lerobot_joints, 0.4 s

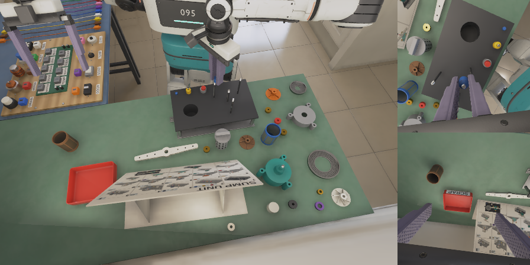R joints 151 75 -112 116 -72 91 -154, 418 -320 1125, 46 14 -88, -30 95 0, 128. L joints 125 38 -94 128 -57 88 49, 288 119 1011, 0 2 -100, -64 -77 -1, 19. Torso joints 302. Base. Camera 769 166 1572, -43 -11 -90, -18 98 -3
{"right_j1.pos": 151.2, "right_j2.pos": 74.8, "right_j3.pos": -111.7, "right_j4.pos": 116.3, "right_j5.pos": -71.5, "right_j6.pos": 90.7, "right_j7.pos": -154.4, "right_grip.pos": 100, "left_j1.pos": 125.1, "left_j2.pos": 37.5, "left_j3.pos": -94.1, "left_j4.pos": 127.6, "left_j5.pos": -57.3, "left_j6.pos": 88.3, "left_j7.pos": 48.5, "left_grip.pos": 15, "t1.pos": 301.8, "forward.pos": 0.0, "left.pos": 0.0, "turn_left.pos": 0.0}

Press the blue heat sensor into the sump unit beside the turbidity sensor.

{"right_j1.pos": 151.1, "right_j2.pos": 74.8, "right_j3.pos": -111.7, "right_j4.pos": 116.3, "right_j5.pos": -71.5, "right_j6.pos": 90.7, "right_j7.pos": -154.5, "right_grip.pos": 100, "left_j1.pos": 124.3, "left_j2.pos": 17.7, "left_j3.pos": -94.2, "left_j4.pos": 118.3, "left_j5.pos": -57.8, "left_j6.pos": 81.2, "left_j7.pos": 57.0, "left_grip.pos": 0, "t1.pos": 301.6, "forward.pos": 0.2, "left.pos": 0.0, "turn_left.pos": 0.0}
